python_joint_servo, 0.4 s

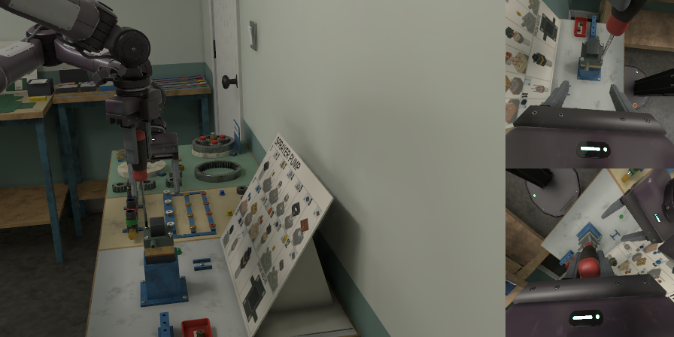R joints 148 -9 -127 91 -38 56 -127, 436 84 296, 0 1 -100, 58 82 0, 29. L joints 119 66 -121 115 -50 28 61, 455 167 188, 4 -57 -82, -100 -7 0, 78. Torso joints 730. Base. Camera 548 -1034 646, 9 94 -33, 99 -11 -3
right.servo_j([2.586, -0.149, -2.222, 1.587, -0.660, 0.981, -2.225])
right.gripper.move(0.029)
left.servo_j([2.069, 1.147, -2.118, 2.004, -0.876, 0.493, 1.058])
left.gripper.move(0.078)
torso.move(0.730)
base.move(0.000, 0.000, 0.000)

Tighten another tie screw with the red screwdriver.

right.servo_j([2.464, -0.108, -2.084, 1.542, -0.951, 0.893, -1.495])
right.gripper.move(0.000)
left.servo_j([2.068, 1.145, -2.118, 2.001, -0.876, 0.495, 1.058])
